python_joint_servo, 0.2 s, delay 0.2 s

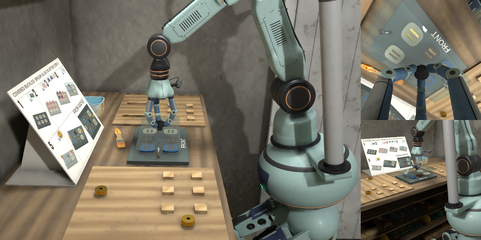R joints -2 7 113 1 50 -104, 397 17 90, -2 1 -100, -27 96 2, 24, tips 0 -18 146, 18 11 146, -18 11 146. Torso joints 150. Base. Camera 361 1170 539, -3 -93 -36, -100 2 3
arm.servo_j([-0.034, 0.119, 1.969, 0.010, 0.873, -1.814])
arm.gripper.move(0.024)
arm.move_thumb(0.000, -0.018, 0.146)
arm.move_index(0.018, 0.011, 0.146)
arm.move_middle(-0.018, 0.011, 0.146)
torso.move(0.150)
base.move(0.000, 0.000, 0.000)

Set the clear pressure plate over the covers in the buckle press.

arm.servo_j([-0.033, 0.135, 1.974, 0.010, 0.853, -1.815])
arm.gripper.move(0.010)
arm.move_thumb(0.000, 0.002, 0.135)
arm.move_index(-0.008, -0.005, 0.129)
arm.move_middle(0.008, -0.003, 0.129)
